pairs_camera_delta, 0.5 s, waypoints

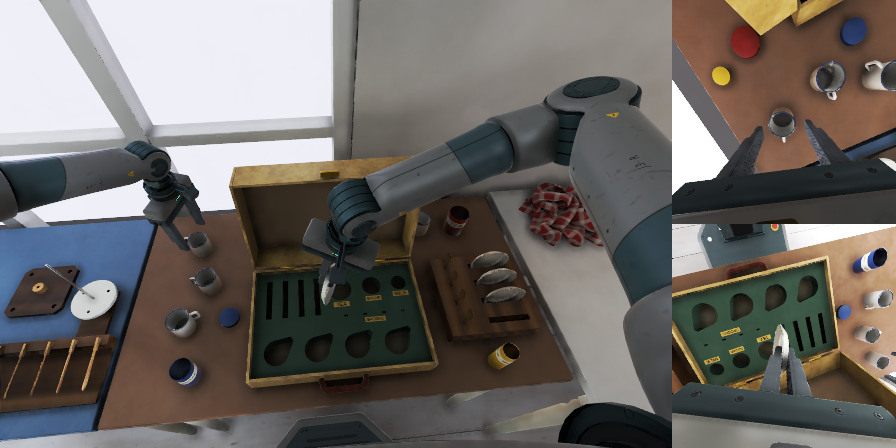R -18 117 690, -18 54 82, -93 -36 4, 10. L -392 26 872, 0 60 80, -22 78 -59, 76. Base. Head -5 53. Camera 802, 0 -60 -80

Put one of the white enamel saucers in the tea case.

R: position x=-144 y=+13 z=+30 rotation rx=+0.3 ry=-13.5 rz=-17.2 grip=-10 | L: position x=+0 y=+0 z=+0 | base forward=+0 left=+0 turn_left=+0.0
